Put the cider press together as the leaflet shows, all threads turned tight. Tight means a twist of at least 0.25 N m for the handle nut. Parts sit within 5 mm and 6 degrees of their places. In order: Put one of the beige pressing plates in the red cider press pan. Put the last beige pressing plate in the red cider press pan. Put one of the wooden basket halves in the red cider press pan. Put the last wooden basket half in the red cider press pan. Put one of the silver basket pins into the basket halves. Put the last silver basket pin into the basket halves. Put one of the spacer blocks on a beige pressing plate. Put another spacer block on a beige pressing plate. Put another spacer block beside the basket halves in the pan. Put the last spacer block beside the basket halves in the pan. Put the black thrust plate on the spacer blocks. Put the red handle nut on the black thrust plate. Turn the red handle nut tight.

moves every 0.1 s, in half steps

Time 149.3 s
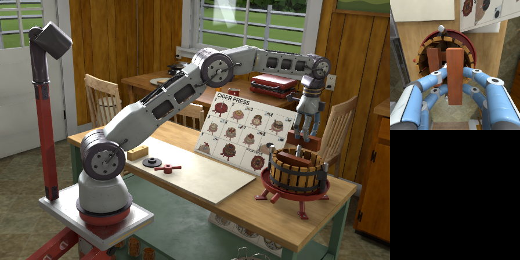C522 R609634576500600500564500577025t518480647i518521646m482520647r482479646e519569546

R498512499498498499500
R498526496498496496500
R498540496
R498546499498498499500
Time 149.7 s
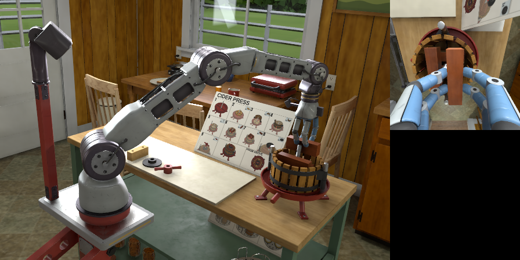C522 R608640575501600499562500578025t518480647i518521646m482520647r482479646e518567546

R500556500
R500558500
R500546500m500483494r500517493
R500528500
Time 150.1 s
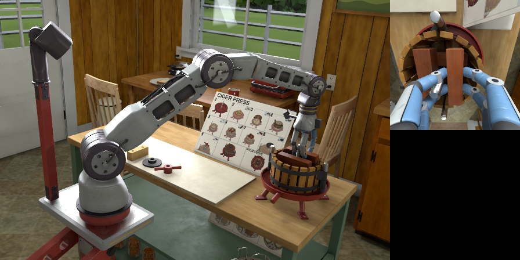C522 R608650576501600498562501578025t518480647i518521646m482520647r482480646e520569547

R500512500
hold
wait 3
R500500500t500506498i500491497m500491497r500509497
Rt500500501i500499500m500499500r500501500
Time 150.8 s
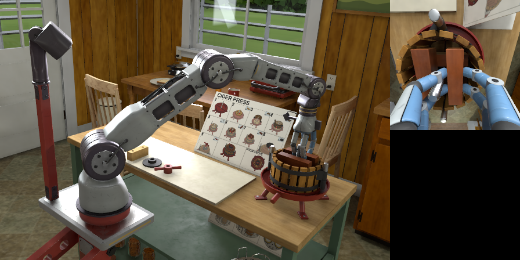C522 R608651575501600498562501579025t518480647i518521646m482520647r482479646e520570547

Rt500499500i500501500m500501500r500499500
hold
Rt500500499i500501500m500501500r500500499
Rt500499500i500501500r500499500
Rt500497500i500504500m500503500r500497500
R500498500t500496500i500503500r500497500
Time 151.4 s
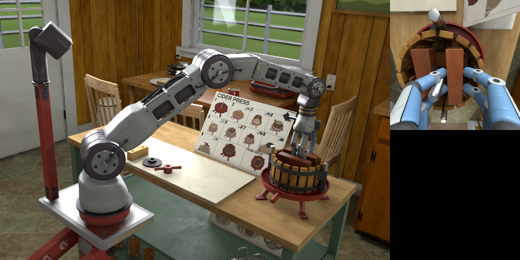C522 R608651575501600498562501579031t518477647i518524647m482523647r482477646e520570547

Ri500501500r500498500
R500492500t500502499i500497500m500498499r500502500
R500468500t500505499i500496499m500494498r500504499
R497440501t500508498i500491498m500489497r500509498
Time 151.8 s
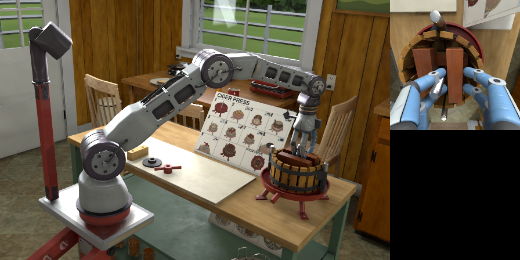C522 R608648576501600498562501578030t518477646i518523646m482523646r482477646e519569547

R493420503t501500500i500499500m500499500r500501500
R481420507t500498501m500503501
R448448519t500497501
R412484534
